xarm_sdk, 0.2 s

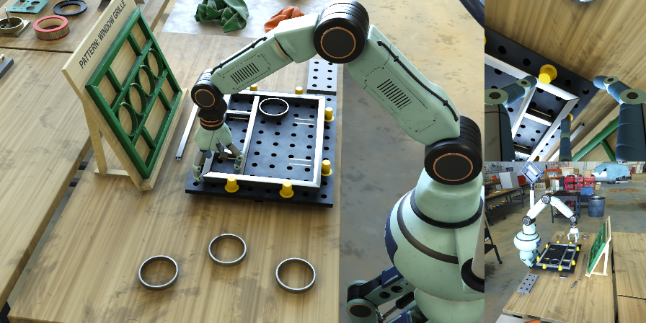R 531 -74 108, -1 -1 -100, 100 -3 -1, 99, tips 0 -57 146, 50 29 147, -50 29 147. Base. Camera 296 992 1098, 11 -74 -67, -99 -14 -1
arm.set_servo_cartesian([530.7, -74.3, 108.1, -179.5, 0.8, 88.2])
arm.set_gripper_position(591)
arm.move_thumb(0.0, -57.5, 146.4)
arm.move_index(49.6, 28.8, 146.6)
arm.move_middle(-49.6, 28.7, 146.8)
base.move(0.0, 0.0, 0.0)

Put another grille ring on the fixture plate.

arm.set_servo_cartesian([550.4, -14.8, 107.0, -179.9, 0.2, 85.2])
arm.set_gripper_position(592)
arm.move_thumb(0.0, -57.4, 146.5)
arm.move_index(50.2, 28.4, 146.5)
arm.move_middle(-49.8, 29.0, 146.8)
base.move(0.0, 0.1, 0.0)
